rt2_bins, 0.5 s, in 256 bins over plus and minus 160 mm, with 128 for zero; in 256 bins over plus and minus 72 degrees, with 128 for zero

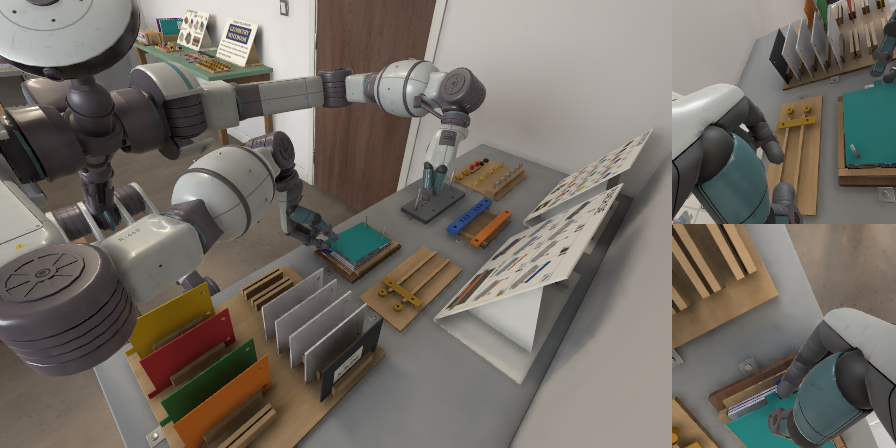R 571 277 60, 78 41 -47, -48 -10 -87, 4, tips 22 41 153, 24 77 155, 8 54 92. L 713 488 161, 0 0 -100, -38 93 0, 12, tips 24 -35 133, 26 -81 135, 8 -54 93. Base. Camera 948 -196 584, -47 63 -62, 77 64 6

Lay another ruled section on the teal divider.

0 120 103 165 132 151 124 246 128 128 128 128 127 128 128 128 129 128 128 128 128 128 128 229 128 128 128 128 128 128 128 128 128 128 128 128
